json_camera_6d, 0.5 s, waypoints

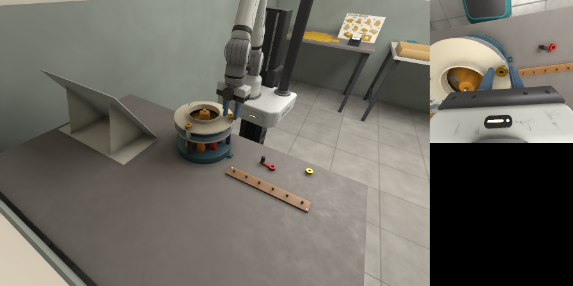R 59 -107 781, -5 77 63, 82 39 -42, 34. Base. Camera 578, 5 -77 -63
{"arm": {"position": [0.059, -0.107, 0.781], "rotation": [0.570, -0.498, 0.654, 0.820, 0.394, -0.415], "gripper": 0.034}, "base": [0.000, 0.000, 0.000]}

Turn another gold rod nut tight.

{"arm": {"position": [0.059, -0.108, 0.782], "rotation": [0.996, 0.081, -0.024, -0.070, 0.627, -0.776], "gripper": 0.000}, "base": [0.000, 0.000, 0.000]}
